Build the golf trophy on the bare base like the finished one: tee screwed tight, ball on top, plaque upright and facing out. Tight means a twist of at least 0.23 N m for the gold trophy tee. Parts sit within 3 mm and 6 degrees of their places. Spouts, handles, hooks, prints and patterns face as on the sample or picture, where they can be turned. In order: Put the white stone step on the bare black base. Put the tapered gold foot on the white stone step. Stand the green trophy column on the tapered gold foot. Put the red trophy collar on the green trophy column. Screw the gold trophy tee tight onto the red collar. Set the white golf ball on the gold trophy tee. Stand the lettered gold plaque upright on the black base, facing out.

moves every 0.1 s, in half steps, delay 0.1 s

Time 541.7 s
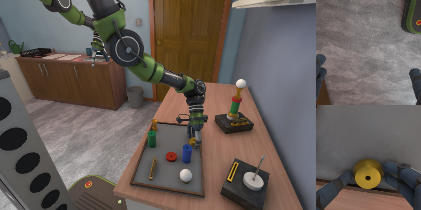C531 R538631387500600499493501600048t500467645i512532646m488532646e473525375 L393581543500600500455500410126t500575645i512426647m488426647e375487486

Rt500505500i500495500m500495500
Rt500505500i500495500m500495500
Rt500499500m500500501
R498504494t500502500i500499500m500499500
Rt500505498i500496499m500496499
hold
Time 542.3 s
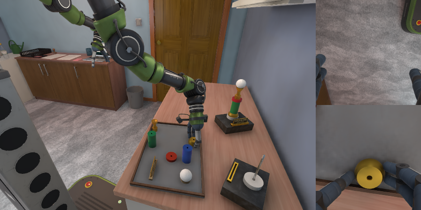C531 R538631387500600499493501600043t500472645i512532646m488532646e473525375 L393581543500600500455500410126t500575645i512426647m488426647e375487486

Rt500505499
Rt500503500
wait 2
R498498494511500501500
R497492492524500503500
R499486496532502502500
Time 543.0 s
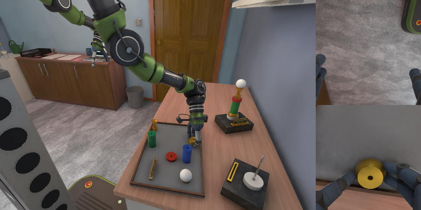C531 R538631387500600502493498600042t500472645i512531646m488531646e471526373 L393581543500600500455500410126t500575645i512426647m488426647e375487486

R497484503532506502500
R498488520521514499500
R494494534510520499500t500504499i500496500m500496500
R496496544504526499500
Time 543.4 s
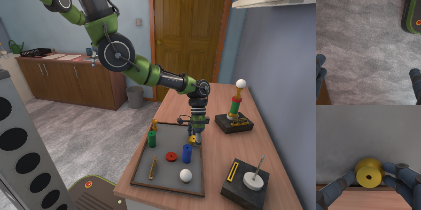C531 R538629389500598519498481598041t500472645i512530646m488530646e468527370 L393581543500600500455500410126t500575645i512426647m488426647e375487486

R496498546502526499500
R496498546500526500500
R494500544501522502500t500505499m500496499
R496498544501514502500
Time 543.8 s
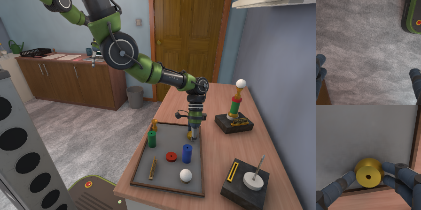C531 R538628397503598519514481597040t500472645i512529646m488530646e471526373 L394581543500600500455500410126t500575645i512426647m488426647e375487486

R496500544
R496498546500502500500
R496498546
R495500542
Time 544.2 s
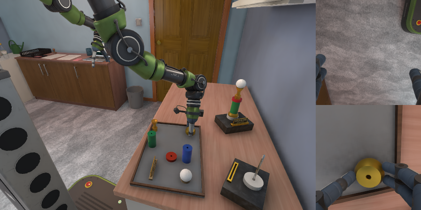C531 R537628405504598519519481596040t500473645i512529646m488529646e474524377 L393581543500600500455500410126t500575645i512426647m488426647e375487486

R497500537
R497500524496500501500
R498500513490500501500t500503500m500497500
R499502504490500501500t500501500i500499500m500499500
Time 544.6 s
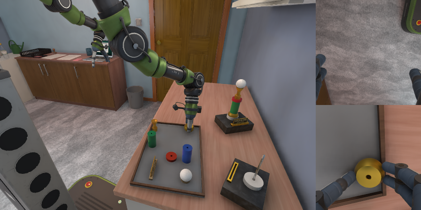C531 R537629411503598517519483597040t500473645i512529647m488529646e477522381 L393581543500600500455500410126t500575645i512426647m488426647e375487486

Rt500499500i500501500m500501500
Rt500498500i500502500m500502500
Rt500497500i500503500m500503500
Rt500496500i500504500m500504500
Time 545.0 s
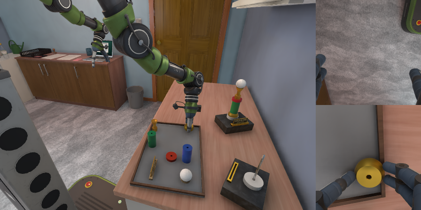C531 R537629412503599513519486597043t500471645i512531647m488531647e479521383 L393581543500600500455500410126t500575645i512426647m488426647e375487486

Rt500492500i500506500m500505500
Rt500494500i500503500m500503500
Ri500502500
R497498499
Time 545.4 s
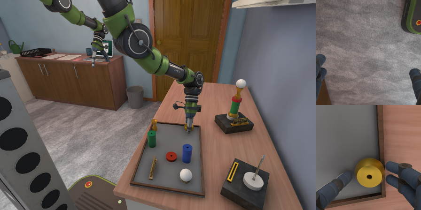C531 R537629412503599514519486597054t500464645i512536647m488535647e479522383 L393581543500600500455500410126t500575645i512426647m488426647e375487486

Rt500499500
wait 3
R497484499500490500500
R497474499497476499500
R497474499496454495500
